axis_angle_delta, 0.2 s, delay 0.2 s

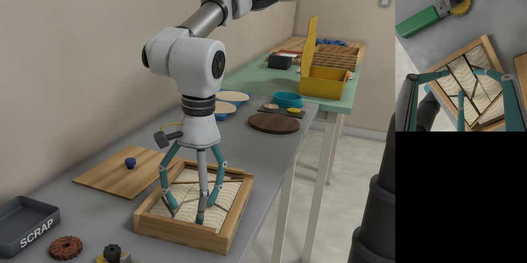R 365 232 41, -1 -2 -100, 60 -80 1, 67, tips 0 -39 199, 37 21 200, -33 19 200. Base. Camera 97 818 463, 39 -84 -37, -90 -43 4

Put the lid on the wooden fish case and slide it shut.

position: 0.0 -0.1 2.1; gripper: 6.7; thumb: 0.0 0.0 0.0; index: -0.1 0.0 0.0; middle: 0.0 0.0 0.0
